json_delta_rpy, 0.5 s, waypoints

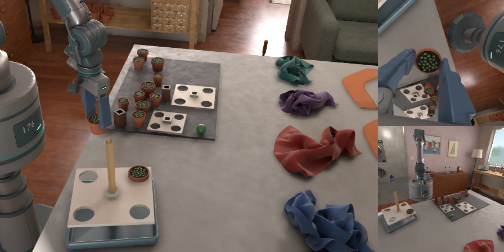R 428 -54 988, -7 4 -100, -90 44 8, 54. Base. Camera 960 -966 1679, -21 79 -57, 96 29 5

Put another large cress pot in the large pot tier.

{"arm": {"position": {"x": 47.0, "y": -194.6, "z": 5.2}, "rotation": {"roll": -0.6, "pitch": 0.0, "yaw": -7.1}, "grip": 0.48}}
